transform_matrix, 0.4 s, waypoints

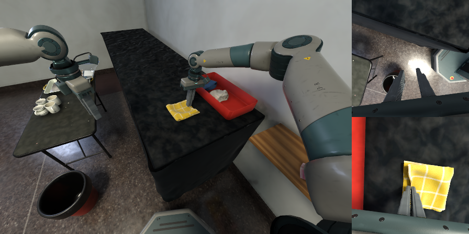R 714 -144 28, -4 9 -100, -35 93 10, 3. L 535 285 162, 0 0 -100, -68 -74 0, 34. Base. Head -6 46. Camera 136 -7 524, 69 -7 -72, -10 -100 0
right matrix: -0.936 -0.350 -0.035 0.714 -0.352 0.931 0.092 -0.144 0.001 0.098 -0.995 0.028; gripper: 0.003
left matrix: 0.737 -0.676 -0.001 0.535 -0.676 -0.737 0.000 0.285 -0.001 0.001 -1.000 0.162; gripper: 0.034
base: 0.000 0.000 0.000
head: -0.099 0.799

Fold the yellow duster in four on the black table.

right matrix: -0.936 -0.351 -0.028 0.715 -0.352 0.932 0.081 -0.144 -0.002 0.086 -0.996 0.028; gripper: 0.009
left matrix: 0.737 -0.676 -0.001 0.535 -0.676 -0.737 -0.001 0.285 0.000 0.001 -1.000 0.161
base: 0.000 0.000 -0.001
head: -0.101 0.799
